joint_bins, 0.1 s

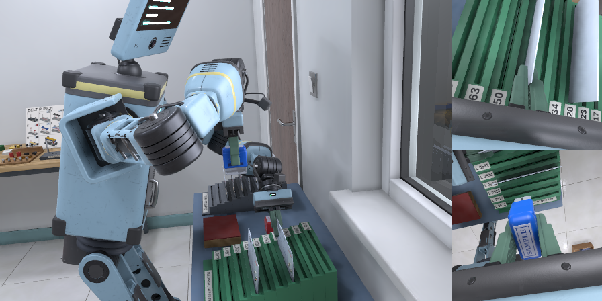R joints 119 65 -79 131 111 -103 -110, 321 -269 370, 0 1 -100, -1 -100 -1, 26. L joints 72 5 -81 80 -106 47 -24, 433 -180 111, 1 -71 -71, -100 0 -1, 0. Torso joints 489. Base. Camera 260 -1280 681, 4 96 -27, 99 -6 -8

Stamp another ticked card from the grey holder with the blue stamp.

128 128 128 128 128 128 128 0 128 128 128 128 128 128 128 29 128 128 128 128
